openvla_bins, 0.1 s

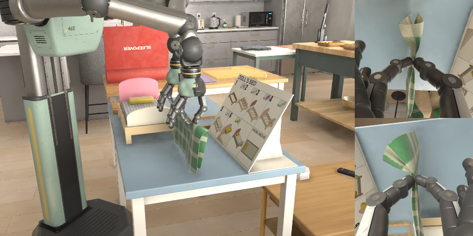R 51 6 1114, 3 95 30, -97 10 -21, 0, tips 0 -8 145, 23 78 145, 0 8 148, -23 78 145. L 7 -52 1301, 3 95 30, 97 -10 20, 0, tips 0 8 145, 23 -77 145, 0 -8 147, -23 -77 145. Base. Camera 534, -3 -95 -31

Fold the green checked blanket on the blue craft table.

128 128 128 128 128 128 0 128 128 128 128 128 128 128 128 128 128 128 128 128 128 129 128 128 128 0 128 128 128 128 128 128 128 128 128 128 128 128 128 128 128
